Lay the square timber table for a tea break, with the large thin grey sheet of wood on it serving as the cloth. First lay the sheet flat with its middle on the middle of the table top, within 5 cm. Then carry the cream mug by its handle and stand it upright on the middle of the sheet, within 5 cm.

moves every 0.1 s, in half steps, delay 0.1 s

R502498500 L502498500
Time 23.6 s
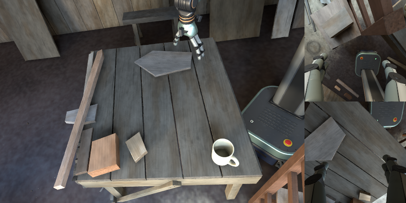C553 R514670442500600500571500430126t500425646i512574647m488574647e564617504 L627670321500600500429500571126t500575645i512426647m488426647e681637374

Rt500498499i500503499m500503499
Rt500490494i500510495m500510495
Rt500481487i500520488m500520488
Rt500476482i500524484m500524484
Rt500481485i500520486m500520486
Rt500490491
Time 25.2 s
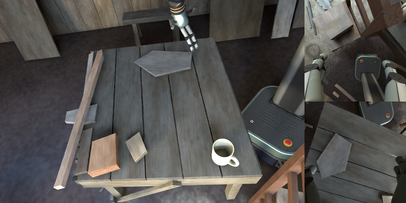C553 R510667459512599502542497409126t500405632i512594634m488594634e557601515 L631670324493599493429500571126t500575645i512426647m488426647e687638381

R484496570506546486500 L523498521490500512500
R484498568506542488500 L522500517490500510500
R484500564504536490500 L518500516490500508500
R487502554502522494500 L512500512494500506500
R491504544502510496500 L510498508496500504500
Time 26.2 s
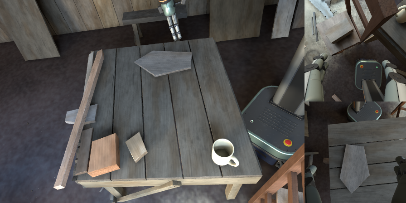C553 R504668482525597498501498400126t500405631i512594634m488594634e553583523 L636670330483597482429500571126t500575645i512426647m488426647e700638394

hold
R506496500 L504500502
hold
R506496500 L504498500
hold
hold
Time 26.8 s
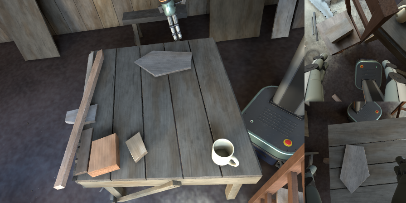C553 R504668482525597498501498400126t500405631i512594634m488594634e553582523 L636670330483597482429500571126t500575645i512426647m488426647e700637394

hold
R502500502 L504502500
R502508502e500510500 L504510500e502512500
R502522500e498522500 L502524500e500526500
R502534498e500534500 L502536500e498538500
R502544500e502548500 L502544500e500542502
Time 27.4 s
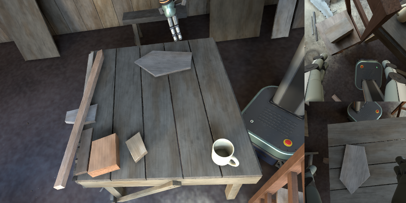C553 R504671482525597498501498400126t500405631i512594634m488594634e553585523 L637673330483597482429500571126t500575645i512426647m488426647e700640394

R502552500e506562496 L502552500e502542504
R502548500e504556498 L502550502e502542504
R502540500e500544500 L502542500e500542502
R502536500e500536500 L502536500e500540500
R504540500e500542500 L504540500e500542500
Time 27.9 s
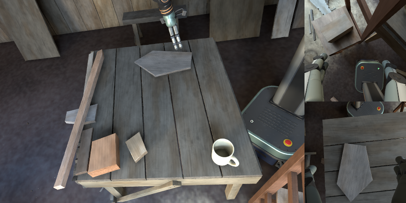C553 R504683482525597498501498400126t500405631i512594634m488594634e553599523 L636686330483597482429500571126t500575645i512426647m488426647e701652394

R502538500e500540500 L502540500e500542500
R502538500e500540500 L502540500e500542500
R502540500e500542500 L502540500e500542500
R502542500e500544500 L502542500e500542500
R502538500e500540500 L502540500e500542500
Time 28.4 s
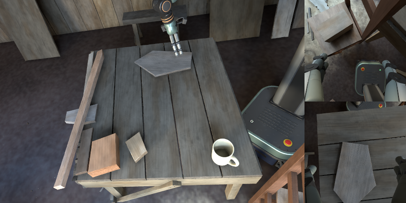C553 R504695482525597498501498400126t500405631i512594634m488594634e553610523 L637697330483597482429500571126t500575645i512426647m488426647e701663394

R502538500e500538500 L502540500e500542500
R502538500e500540500 L502540500e500542500
R502534500e498534502 L502536500e500542498
R502524500e494518504 L502524500e498540496
R502510500 L502510500
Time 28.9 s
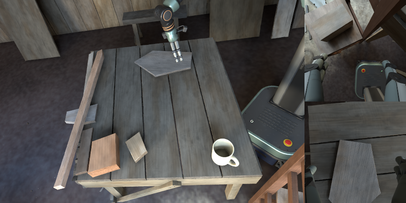C553 R504706482525597498501498400126t500405631i512594634m488594634e553621523 L637709330483597482429500571126t500575645i512426647m488426647e701675394

hold
hold
hold
R504498500
Rt500500501i500499501m500499501
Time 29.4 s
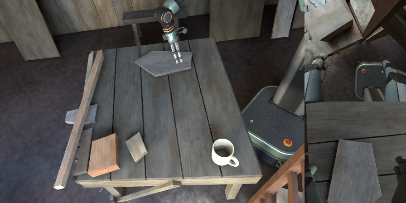C553 R504708482525597498501498400126t500405631i512594634m488594634e553622523 L636710330483597482429500571126t500575645i512426647m488426647e700677394

R502510500t500501501
R500528502t500500501i500499500m500499500
R500544502t500503502i500499501m500499501
R500554500500502502500t500501501i500500499m500500499
R500556500i500499500m500499500
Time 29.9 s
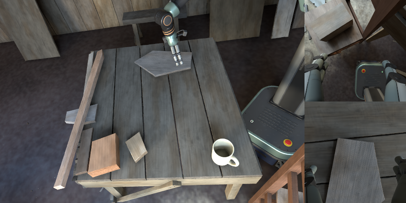C553 R504713483525597498501498400126t500405633i512593634m488593634e555630521 L636710330483597482429500571126t500575645i512426647m488426647e700677394

R502546500
R502534500
R502524500
R502514500i500501500m500501500
hold
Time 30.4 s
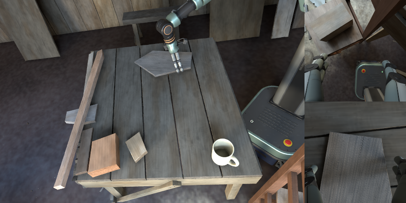C553 R504725483525597498500498400126t500406633i512592634m488592634e558642515 L636710330483597482429500571126t500575645i512426647m488426647e700677394

hold
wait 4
R500496502
hold
hold
Rt500503502i500499500m500499500
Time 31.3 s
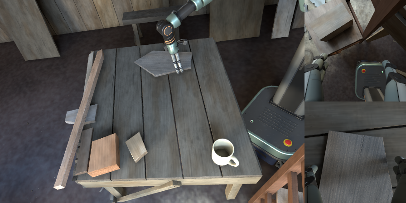C553 R504726483524597498500498400126t500406633i512593634m488593634e558643514 L636710330483597482429500571126t500575645i512426647m488426647e700677394

R502496500t500512508i500491506m500491506
Rt500513509i500489508m500489508
R502496498t500512508i500488508m500488508
R500498484i500488508m500488508
R497498468t500502501i500499500m500498501
R493498448t500509503i500498500m500495501
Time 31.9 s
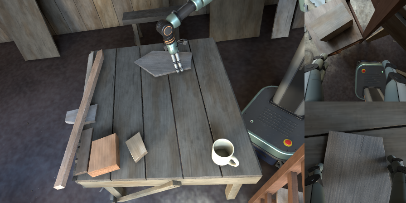C553 R503726482524597498500498400126t500416640i512580643m488584641e558643514 L637710330483597482429500571126t500575645i512426647m488426647e700677394

R490500434t500516506i500494501m500492502
R490498420i500492502m500491503
R490498414t500515506i500490504m500490504
R488498410m500490505
R488498410
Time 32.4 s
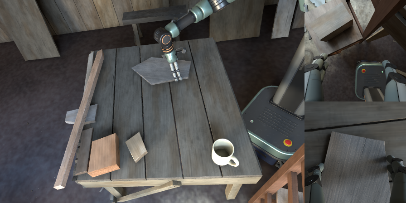C553 R500726464524597498500498400126t500418641i512580642m488583641e556653499 L637710330483597482429500571126t500575645i512426647m488426647e700677394

R488498410i500490504
R488498410
R488500410
R490500412
R490498416
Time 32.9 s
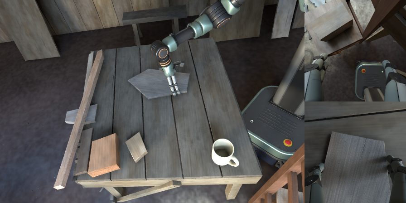C553 R496725441525597498500498400126t500418641i512579643m488583641e553657476 L637710330483597482429500571126t500575645i512426647m488426647e700677394

R490498426
R493500444
R497500460t500513506i500489505m500491504
R499500478
R502500492
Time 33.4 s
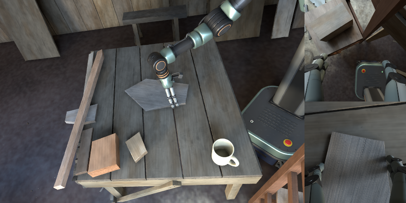C553 R493725423525597498500498400126t500419641i512579643m488583641e549653459 L637710330483597482429500571126t500575645i512426647m488426647e700677394

hold
hold
R502498502t500510504i500492503m500494502
R502494502t500503501i500497501m500498501
R502480504t500499500i500501500m500501500
